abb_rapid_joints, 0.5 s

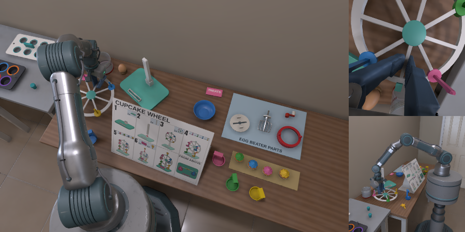R joints -33 60 79 11 45 24, 543 370 52, -13 8 -99, 0 100 8, 7. Torso joints 248. Base. Camera 41 -287 1161, 39 19 -90, 37 -93 -3
MoveAbsJ [-32.8,60.4,79.4,11.2,44.6,24.0], vmax, fine, tool0;
g_MoveTo 6.7;
Set_torso [247.9];
Set_base [0.0,0.0,0.0];

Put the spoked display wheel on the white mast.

MoveAbsJ [-28.7,45.5,103.3,22.9,16.0,13.9], vmax, fine, tool0;
g_MoveTo 0.0;
Set_base [0.1,0.1,0.0];
